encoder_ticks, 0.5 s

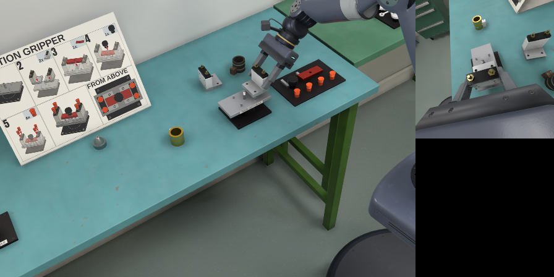R joints 2 45 75 51 65 71, 597 137 100, 10 70 -71, 99 -14 0, 58. Torso joints 471. Base. Camera -203 880 1030, 57 -38 -73, -63 -77 -9
2072,2564,2898,2624,2790,2861,58,471,0,0,2048

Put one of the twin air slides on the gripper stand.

2071,2583,2904,2636,2772,2838,48,471,0,0,2048
